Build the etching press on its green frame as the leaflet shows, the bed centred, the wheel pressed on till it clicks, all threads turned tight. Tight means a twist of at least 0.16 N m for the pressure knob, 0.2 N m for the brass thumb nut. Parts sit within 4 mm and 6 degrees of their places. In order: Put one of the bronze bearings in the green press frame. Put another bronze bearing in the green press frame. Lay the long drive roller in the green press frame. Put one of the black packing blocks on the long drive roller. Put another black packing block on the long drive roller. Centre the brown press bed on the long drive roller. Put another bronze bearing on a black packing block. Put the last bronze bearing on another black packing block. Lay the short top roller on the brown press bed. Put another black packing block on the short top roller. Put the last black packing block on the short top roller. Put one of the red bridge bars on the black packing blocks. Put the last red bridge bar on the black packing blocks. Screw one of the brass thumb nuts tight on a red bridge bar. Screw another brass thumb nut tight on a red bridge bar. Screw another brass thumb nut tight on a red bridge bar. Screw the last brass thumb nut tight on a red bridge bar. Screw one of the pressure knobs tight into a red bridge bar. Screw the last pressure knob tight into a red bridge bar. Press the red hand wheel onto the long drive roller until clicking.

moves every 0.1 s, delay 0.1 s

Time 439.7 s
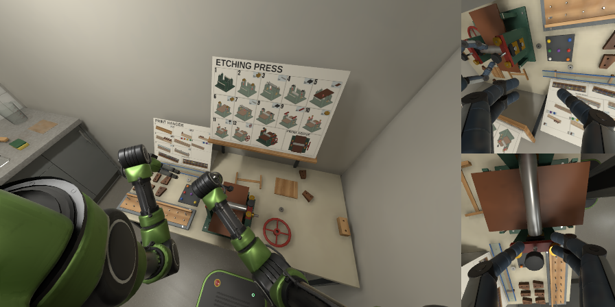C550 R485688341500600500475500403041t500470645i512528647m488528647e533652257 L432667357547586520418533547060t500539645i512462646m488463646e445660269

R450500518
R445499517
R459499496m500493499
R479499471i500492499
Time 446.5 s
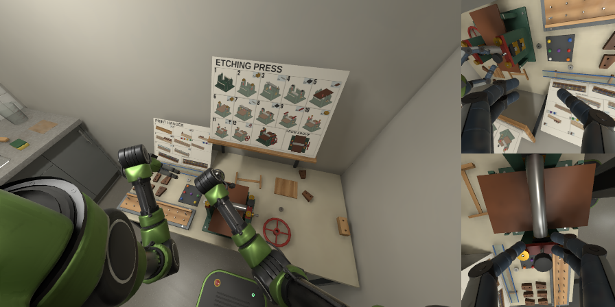C550 R486689345500600500474500403040t500471645i512528646m488528646e532651260 L432667357547586520418533547060t500539645i512462646m488463646e445660270

R445499517
R459498496m500493499
R478498472i500492499
R507500466m500499500
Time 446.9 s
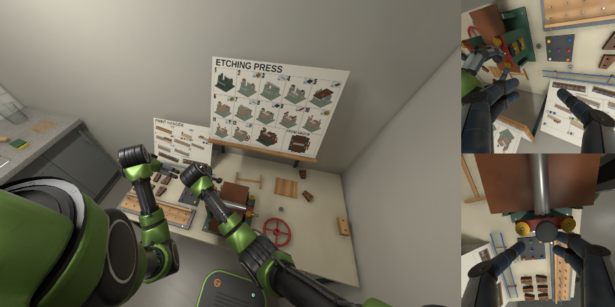C550 R471689349501600499474500403043t500471645i512532647m488530646e522644267 L432667357547586520418533547060t500539645i512462646m488463646e446660270

R530499477
R542498482
R544499483i500501500
R544502499
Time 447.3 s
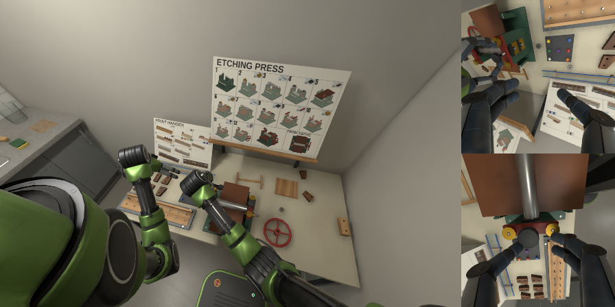C550 R475688341500600501475501403046t500465646i512528647m488529646e528649260 L433667357547586520418533547060t500539645i512462646m488463646e447660269

R534500522t500507500
R504499529t500502500
R472499521
R450500518
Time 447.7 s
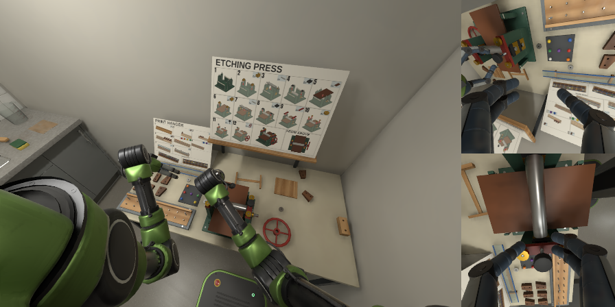C550 R486689344500600500474500403041t500471645i512529647m488529646e532651260 L432667357547586520418533547060t500539645i512462646m488463646e445660270

R445499517
R459498497i500499500m500493499
R478498471
R507499465m500499500
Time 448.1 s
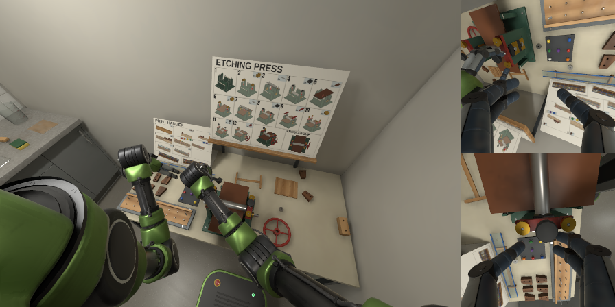C550 R471689349501600499474500403043t500471645i512533647m488529646e522644267 L432667357547586520418533547060t500539645i512462646m488463646e446660270

R530499477
R542498483
R545500483
R544502499
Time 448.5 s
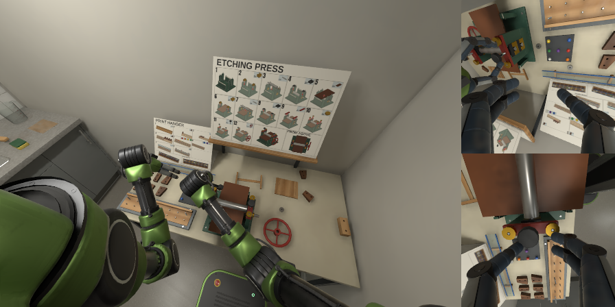C550 R475688341500600501475501403046t500465646i512528647m488528646e528649260 L433667357547586520418533547060t500539645i512462646m488463646e446660269

R534500522t500507499
R504499529t500502500
R472499521
R450500518
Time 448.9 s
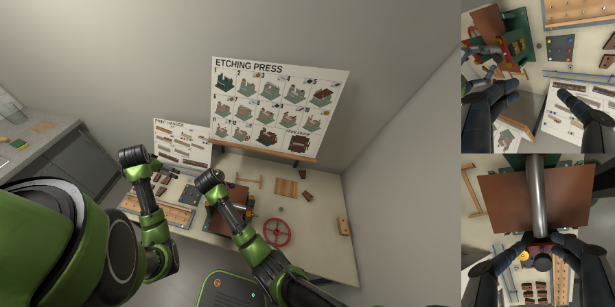C550 R486689345500600500474500403040t500471645i512528647m488528646e532651260 L432667357547586520418533547060t500539645i512462646m488463646e445660270

R444499518
R458498497m500493499
R478498471
R508499465i500495499m500499500
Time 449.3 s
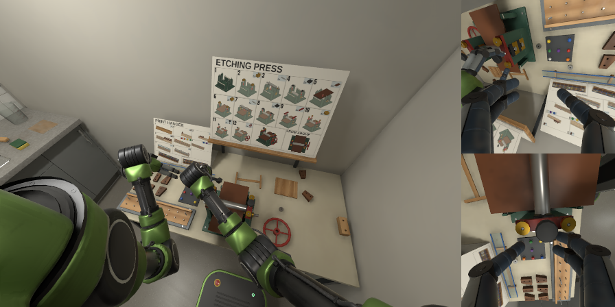C550 R471689349501600499474500403043t500471645i512532647m488529647e522643268 L432667357547586520418533547060t500539645i512462646m488463646e446660270

R531499477i500499500
R543498483
R544500483
R543502499
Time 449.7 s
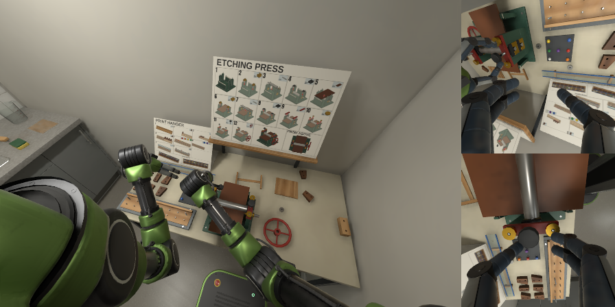C550 R476688341500600501475501403046t500465646i512529647m488528647e528649260 L433667357547586520418533547060t500539645i512462646m488463646e446660269

R533500522t500507499
R504499529t500502500
R475499518
R466500502
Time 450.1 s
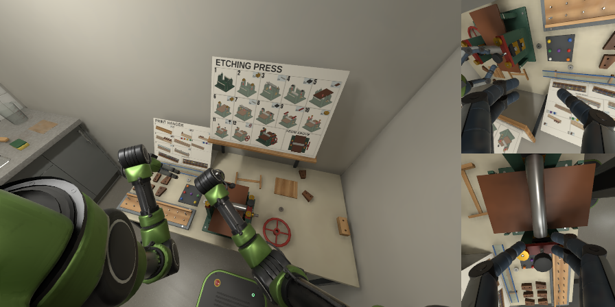C550 R486689344500600500474500403040t500471645i512529647m488528647e532651260 L432667357547586520418533547060t500539645i512462646m488463646e445660270

R475499493501499500500
R489499493501495500500
R498499495501489500500
R501498497500480501500
